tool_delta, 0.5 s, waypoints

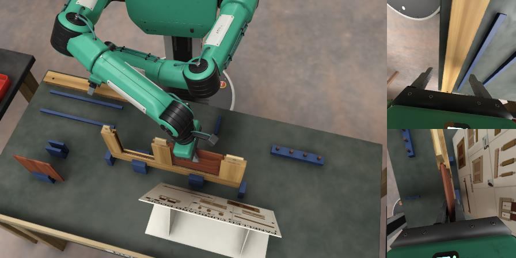R 3 1037 461, 25 97 -7, -26 0 -97, 15. L -385 1186 839, -41 91 11, -26 0 -97, 92. Base. Camera 1244, -1 88 47, 100 1 0

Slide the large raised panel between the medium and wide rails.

R497500514500500500485 L500500500 B500500500
